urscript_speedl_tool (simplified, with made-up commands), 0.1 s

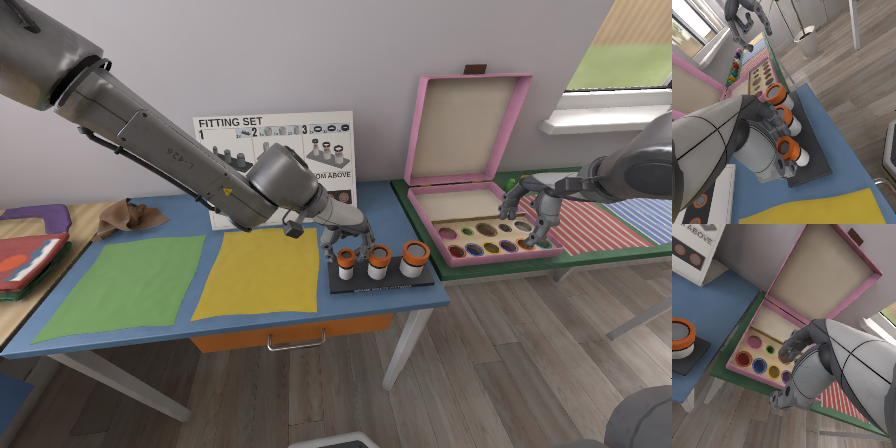R 361 332 361, 0 100 0, 3 0 100, 60, tips 12 13 134, 26 89 135, 7 89 136, -11 44 71. L 22 408 349, 0 100 -1, -97 -1 -22, 40, tips 14 -23 134, 25 -79 136, 7 -79 135, -11 -43 71. Base. Head -8 42. Camera 1250, 0 67 74, 100 0 0

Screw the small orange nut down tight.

right: speedl(in_tool([0.000, 0.000, 0.000, 0.00, 0.00, 0.00]), a=5)
right: rq_move(107)
right: set_thumb([0.000, 0.000, 0.000])
right: set_index([0.000, 0.000, 0.000])
right: set_middle([0.000, 0.000, 0.000])
right: set_ring([0.000, 0.000, 0.000])
left: speedl(in_tool([0.000, -0.003, 0.003, 0.00, -0.01, -2.00]), a=5)
left: rq_move(157)
left: set_thumb([0.000, 0.000, 0.000])
left: set_index([0.000, 0.000, 0.000])
left: set_middle([0.000, 0.000, 0.000])
left: set_ring([0.000, 0.000, 0.000])
set_base([0.000, 0.000, 0.00])
set_head([0.00, 0.00])
